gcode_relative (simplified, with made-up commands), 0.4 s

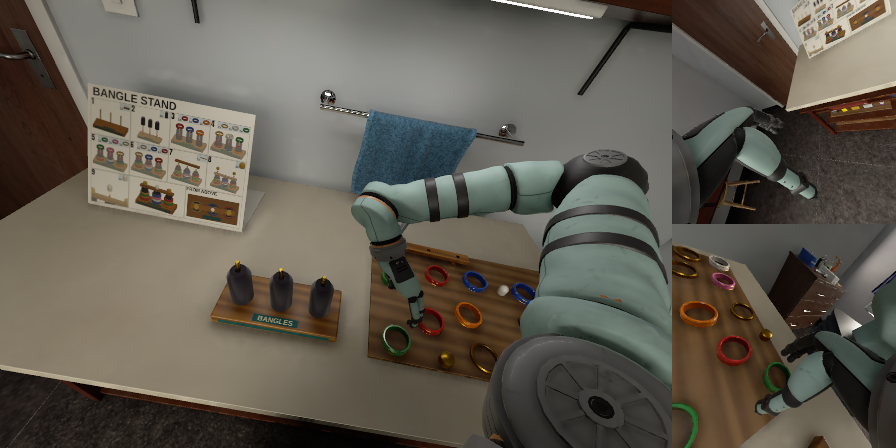R 301 -377 85, -6 -20 -98, -98 22 1, 68, tips 12 -1 105, 18 80 106, 3 79 105. L 337 400 306, 0 0 -100, -100 0 0, 81, tips 13 10 103, 18 -89 104, 3 -90 105. Base. Head -37 31. Camera 188 -54 521, 55 -51 -66, -58 -80 14

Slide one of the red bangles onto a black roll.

T1 G91 G1 X-38.7 Y-48.4 Z-27.3 A-4.4 B1.2 C0.3 S68.7
